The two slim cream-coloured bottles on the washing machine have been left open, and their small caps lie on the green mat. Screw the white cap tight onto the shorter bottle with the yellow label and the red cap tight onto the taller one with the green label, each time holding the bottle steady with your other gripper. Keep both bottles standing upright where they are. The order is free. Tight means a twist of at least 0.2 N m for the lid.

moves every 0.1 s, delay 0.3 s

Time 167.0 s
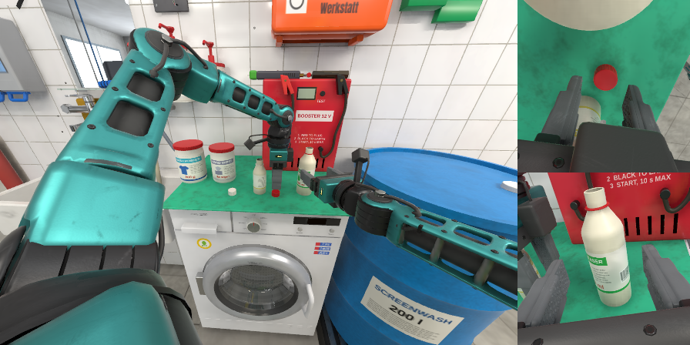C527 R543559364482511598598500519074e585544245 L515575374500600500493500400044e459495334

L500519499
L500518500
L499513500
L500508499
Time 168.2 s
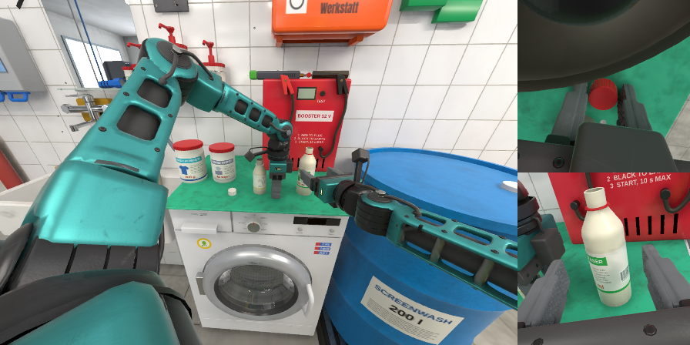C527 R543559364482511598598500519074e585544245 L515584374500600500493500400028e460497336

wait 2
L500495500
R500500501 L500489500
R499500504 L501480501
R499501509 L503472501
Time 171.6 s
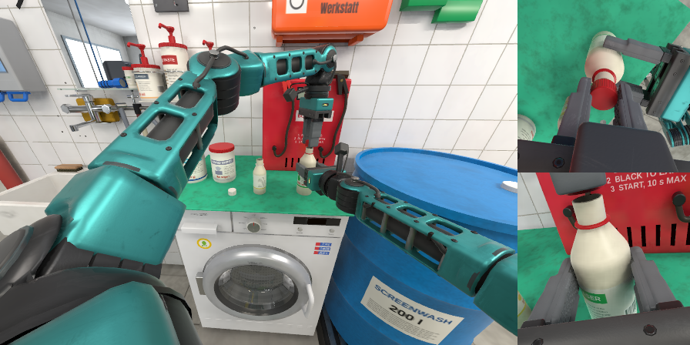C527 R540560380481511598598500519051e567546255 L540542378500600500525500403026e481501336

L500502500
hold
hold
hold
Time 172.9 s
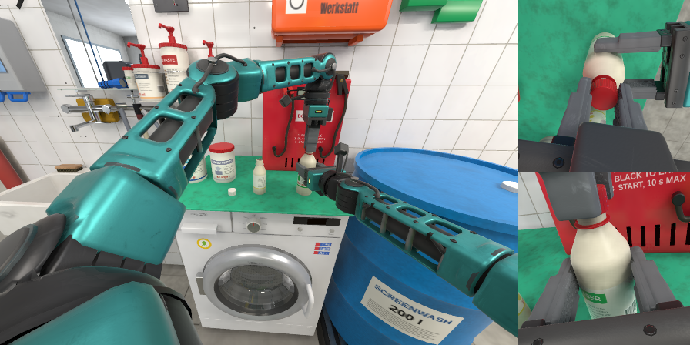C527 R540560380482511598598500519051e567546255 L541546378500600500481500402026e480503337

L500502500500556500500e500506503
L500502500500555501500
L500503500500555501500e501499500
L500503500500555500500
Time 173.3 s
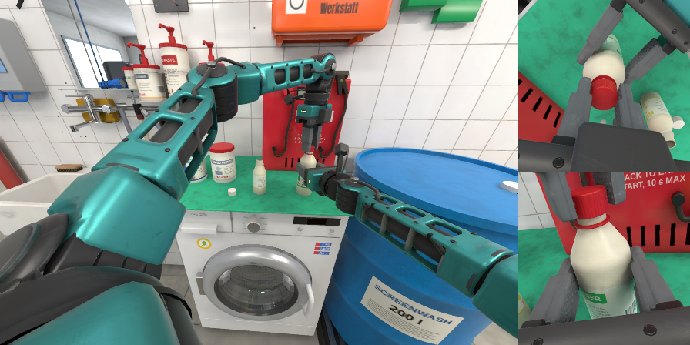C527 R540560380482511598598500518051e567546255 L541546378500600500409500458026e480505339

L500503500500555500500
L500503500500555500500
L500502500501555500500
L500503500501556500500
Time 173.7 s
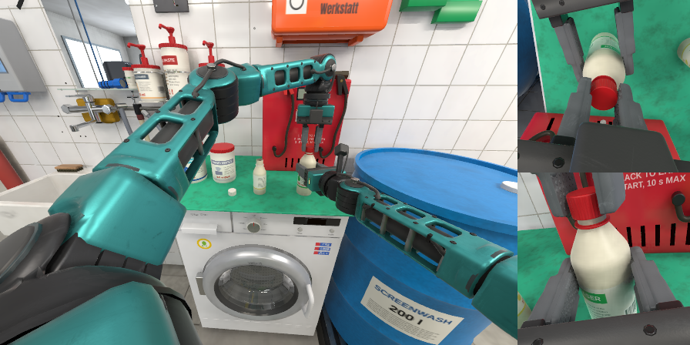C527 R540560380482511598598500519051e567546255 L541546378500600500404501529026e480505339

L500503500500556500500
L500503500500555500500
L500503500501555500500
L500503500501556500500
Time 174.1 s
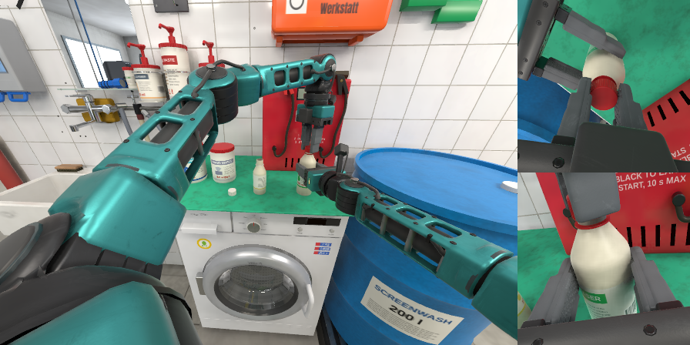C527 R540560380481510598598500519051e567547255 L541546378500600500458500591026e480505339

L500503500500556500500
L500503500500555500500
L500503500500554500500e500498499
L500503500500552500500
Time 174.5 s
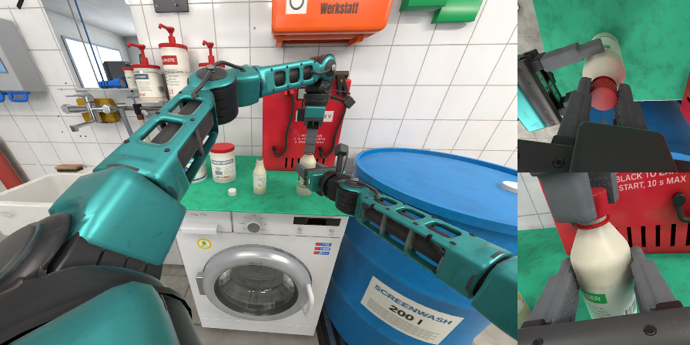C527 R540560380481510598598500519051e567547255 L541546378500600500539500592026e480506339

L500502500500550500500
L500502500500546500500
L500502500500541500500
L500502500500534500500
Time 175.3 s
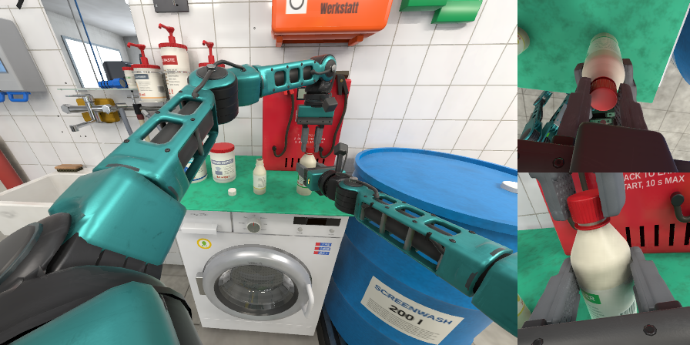C527 R540560380483511598598500517050e567546255 L541547378500600500599500484027e480506339

R500500500500498501500
hold
hold
R500500500500498501524 L500502500500502501519
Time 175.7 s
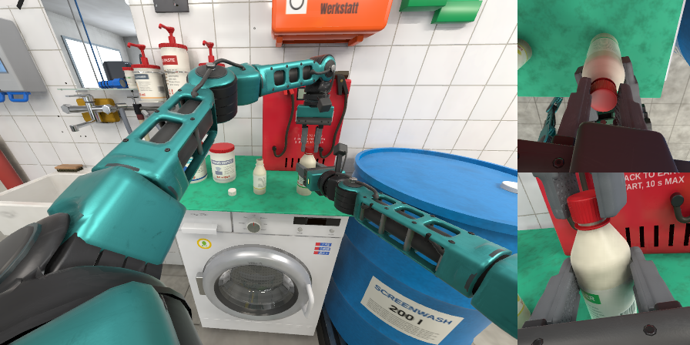C527 R540560380483510598599499517050e567546255 L541547378501600500597500475027e480505339

hold
hold
hold
hold
hold
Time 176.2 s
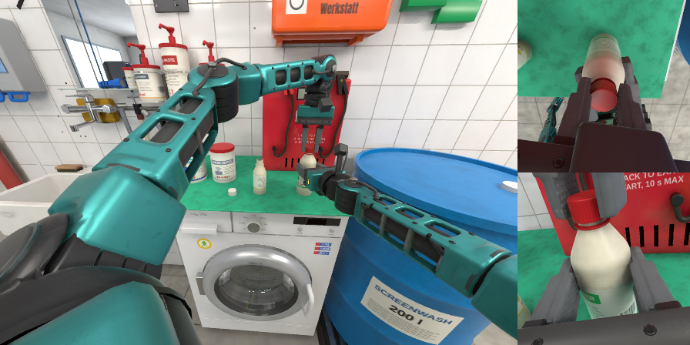C527 R540560380482510598598500518057e567546255 L541547378500600500597500475032e480505338

R500500497 L499496499
R500500493500499500500 L499490500
R500499485499497499500 L493482499
R499500476498494499500 L483474498
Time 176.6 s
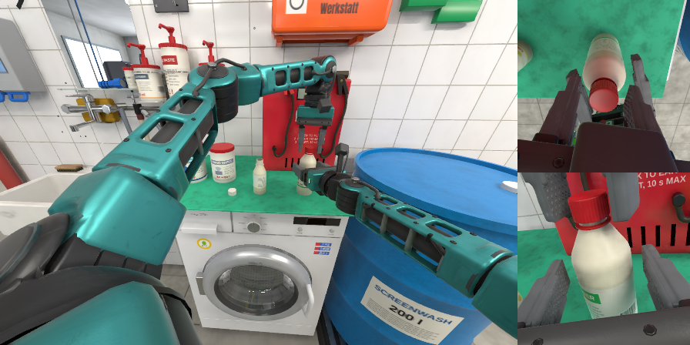C527 R540560380481510598598500519074e567546255 L541547378500600500596500474045e480505338

R493503469498493500496 L469478498
R485507465498491500500 L457492498
R478511465498490499494 L450505498500500500497
R473514468498490499500 L450514497e446505499
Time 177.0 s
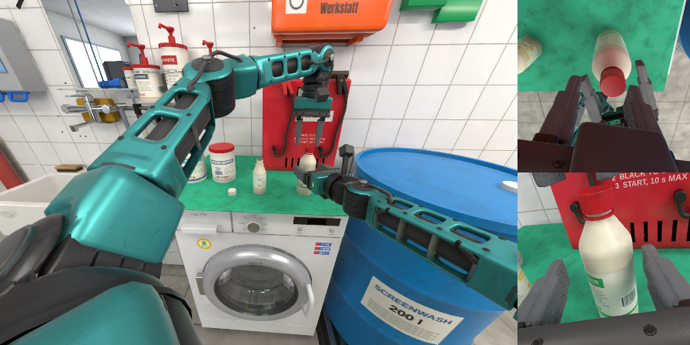C527 R540560373477512597597500523074e576544251 L537539378500600500596500474045e477502337

R471515473498491499500 L454519496499500500500e452508497
R473514480498492499500 L459520497e458515498
R478512487498494500500 L467518499
R484509492499496500500 L478513499
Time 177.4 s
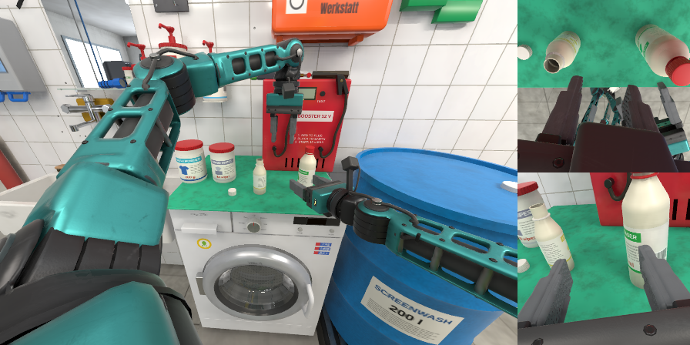C527 R531564358464515592593500536068e586544244 L516540377500600501596500474042e455502338

R491505496500497500497 L489507499
L496502499
hold
R500500500 L500500500
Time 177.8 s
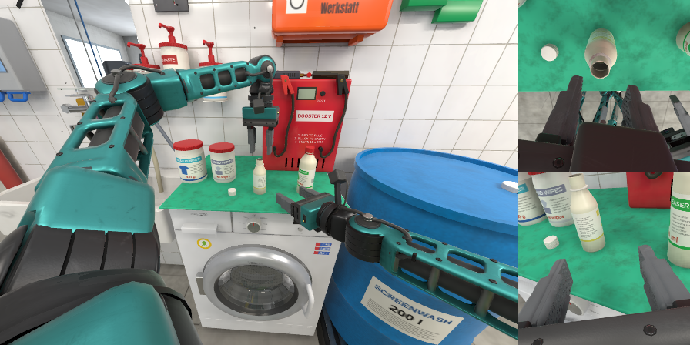C527 R521569352456517588590500544068e586547243 L502548376501600500596500474042e441508337

hold
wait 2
L501504502
L501508505
R500500500 L502514507
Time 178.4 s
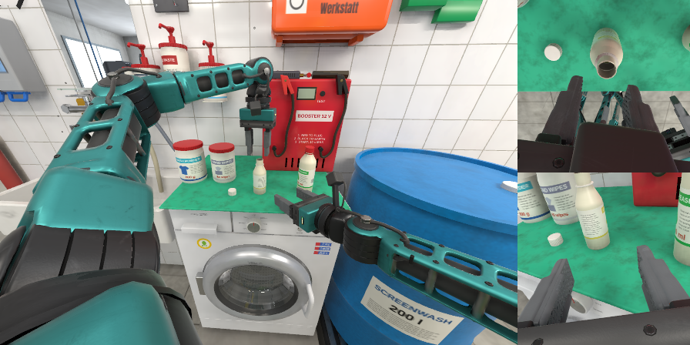C527 R520570351455517588589500546065e586547243 L501548376500600500596500474042e440509337

L503519508
L502517505
L501511502
L500505501
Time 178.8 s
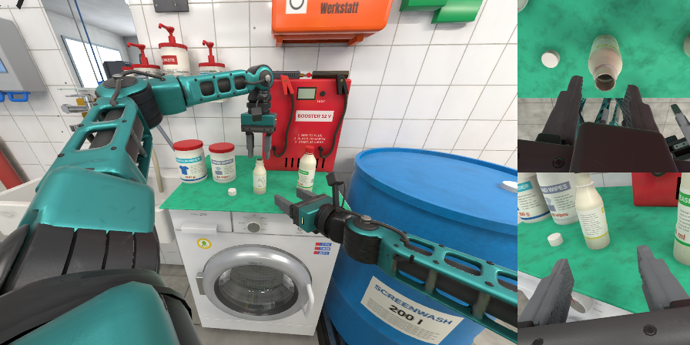C527 R520570351455517588589500546065e586547243 L501553378500600500596500474042e440509338

hold
hold
L500500500500500500460
L500500500500500500460
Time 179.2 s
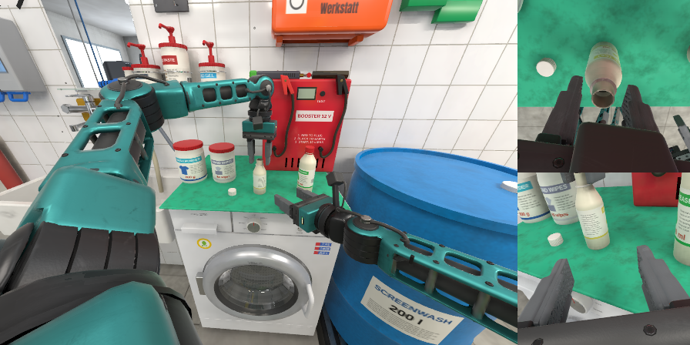C527 R520570351455517588589500546065e586547243 L502557379500600500596500474042e441511339

L500500500500500500461
hold
hold
hold
hold
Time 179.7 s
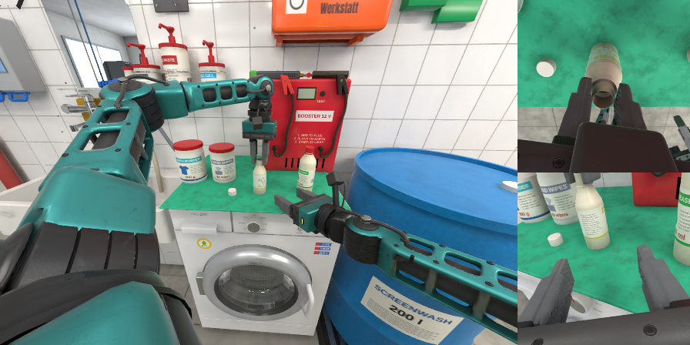C527 R520570351455517588589500546065e586547243 L502557379500600500596500474021e441511339

hold
L500494500
L500489499
L503488496500499500500
L506490493500498500500
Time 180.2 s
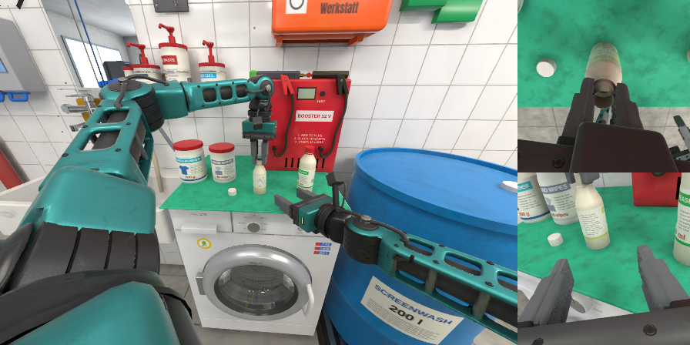C527 R520570351455517588589500546065e586547243 L502557379500600500596500474021e441511339

L510495488500496500500
L514499482500494500500
L518500476500493500500e503498500
R500500501 L521499473500492500500
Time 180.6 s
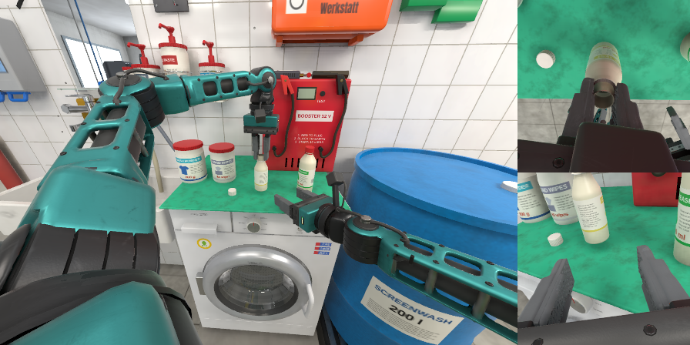C527 R520570351455517588589500546065e586547243 L503553377500600500597500476021e442509338

R497501506 L519500475500493500500
R493502512 L516501480500494499500
R488504522 L510505486499496499500
R485506528 L506510491499498500500
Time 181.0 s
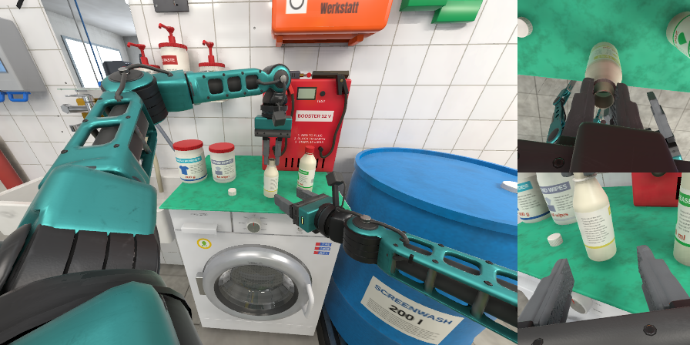C527 R520570352455517588589500546065e586547243 L511553366500600500599501487021e444507338

R487505524 L503511496
R492503516 L501508499500499500500
R496502507 L500504500
R499501502 L500501500
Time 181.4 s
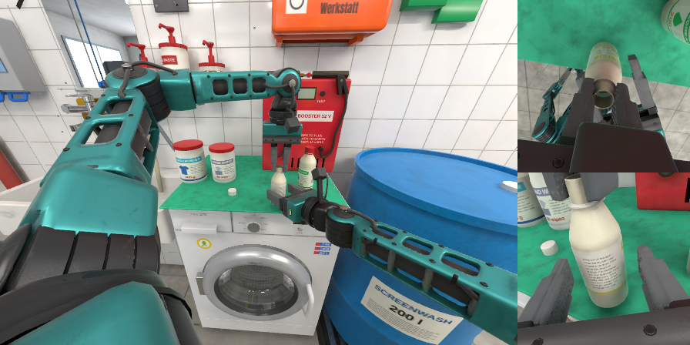C527 R515572362455517587589500546065e577549249 L516556361500600500600500492021e446506338

hold
R500500500500500500460
R500500500500500500460
R500500500500500500460
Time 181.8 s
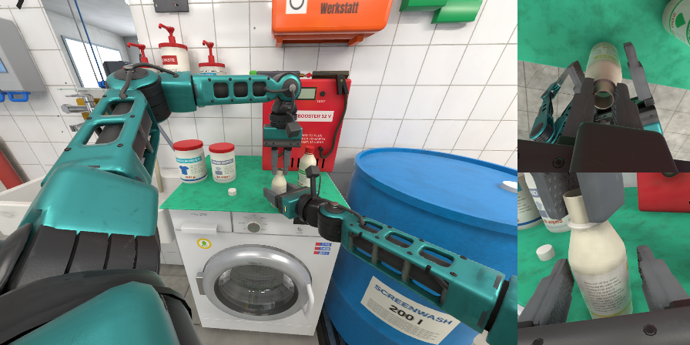C527 R514573365455517588589500546065e572550252 L516557361500600500600500493021e446506338

R500500500500500500460
R500500500500500500460
R500500500500500500460
R500500500500500500490
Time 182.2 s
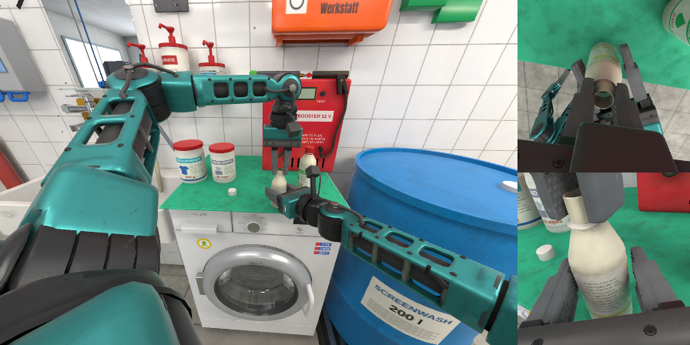C527 R514573365455517588589500546049e572550252 L516557361500600500600500493021e446506338

R500500500500501500490
R500500500500501500490
hold
hold
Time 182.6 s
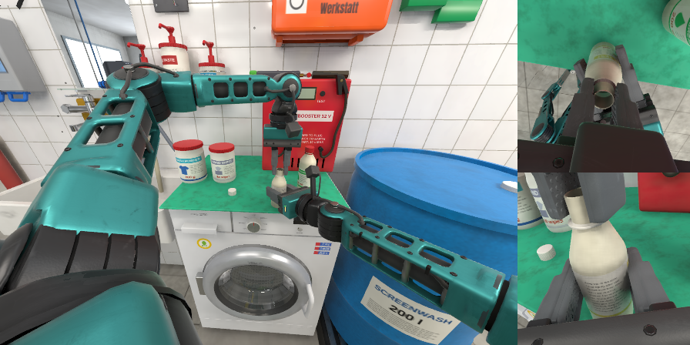C527 R513573365455517588589500546045e572550252 L516557361500600500600500492021e446506338

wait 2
L500501500500500500523
hold
L500501500500499500500
hold
R500500500 L500500500
hold
L500497500500496500500
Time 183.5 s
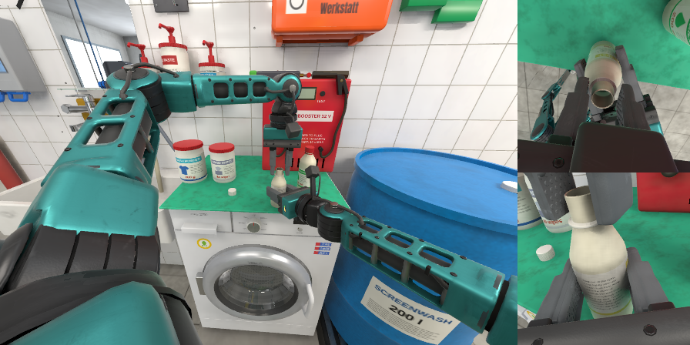C527 R513573365455517588589500545044e572550252 L516557361500600500600500492035e446506338

L499492500500490500500
L495486502500479500500
L487481506500466500500e492497496
L479485509500457500500e485502496
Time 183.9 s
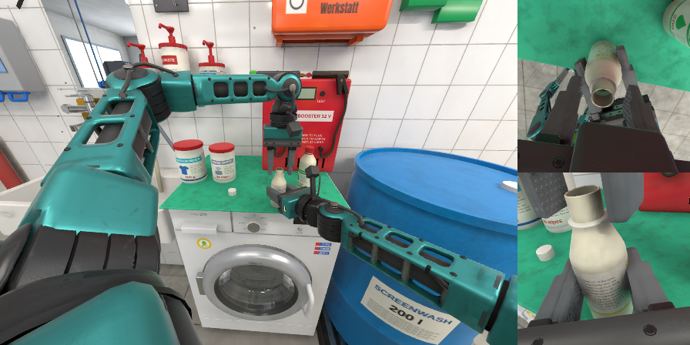C527 R513573365455517588589500545044e572550252 L516557361500600500600500497044e446506338

L471499512500452500500e479509497
L468511513500450500500
L468518513500449500500
L470521512500449501500
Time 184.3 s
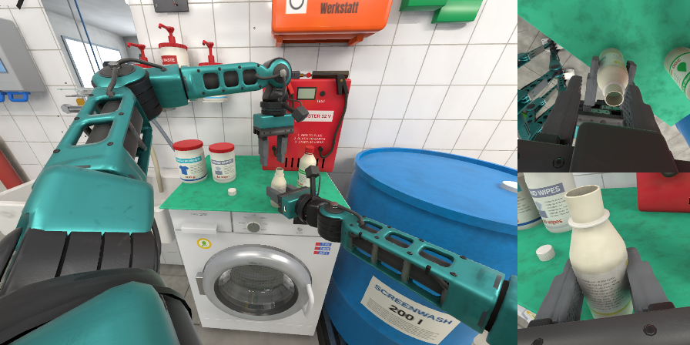C527 R513573365455517588589500545044e571550252 L507551365500600500581500558044e439506336

L471523511500450501500
L472524512500450500500e480526497
L473525512500449500500e483529498
L474525510500450501500
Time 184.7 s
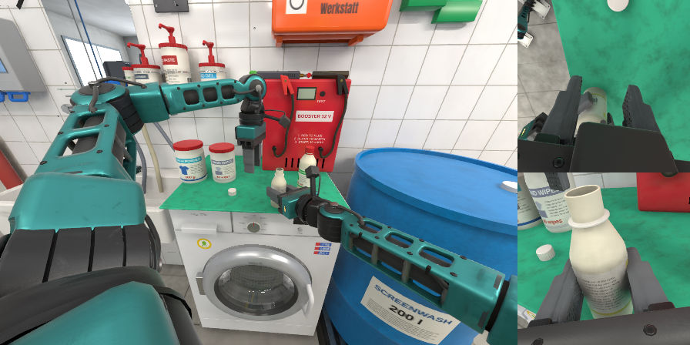C527 R513573365455517588589500545044e572550252 L495559369500600500526500597044e431512335

L476524509500454501500
L481520508501462500500
L487514506501474500500
L493507503500486501500
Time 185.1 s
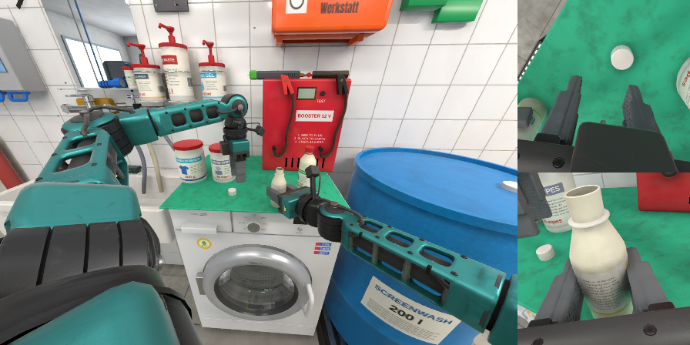C527 R513573365455517588589500545044e572550252 L483570374500600499452500588044e423524334

L497502501500494501500
hold
hold
hold
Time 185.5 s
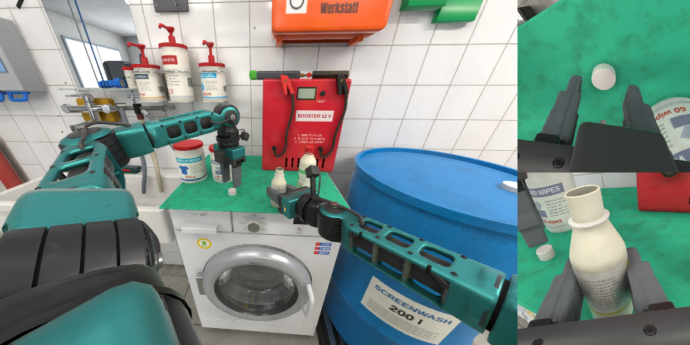C527 R513573365455517588589500545044e572550252 L478575377500600500425500566044e420531333

hold
hold
hold
hold
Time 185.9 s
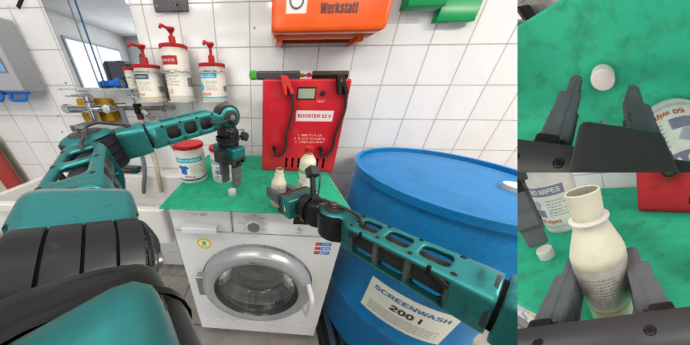C527 R513573365455517588589500545044e572550252 L478575377500600500425500566044e420531333

hold
hold
hold
hold
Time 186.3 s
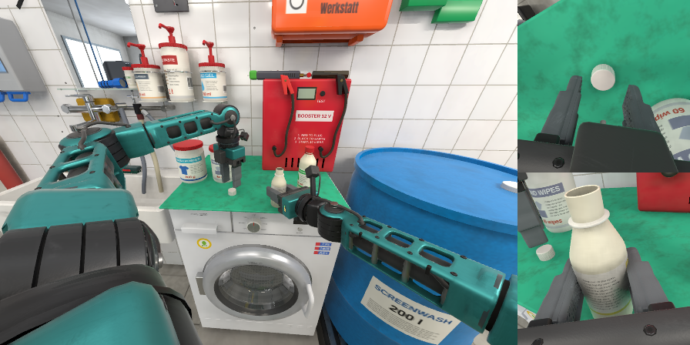C527 R513573365455517588589500545044e572550252 L478575377500600500425500566044e420531333

hold
hold
hold
L500504500
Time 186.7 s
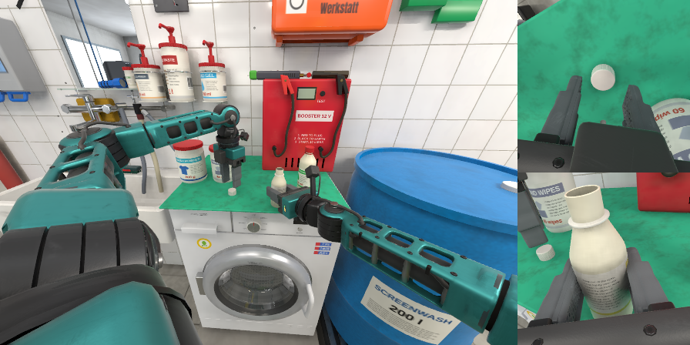C527 R513573365455517588589500545044e572550252 L478575377500600500425500566044e420531333

L500509500
L500516500
L500519500
L500516500
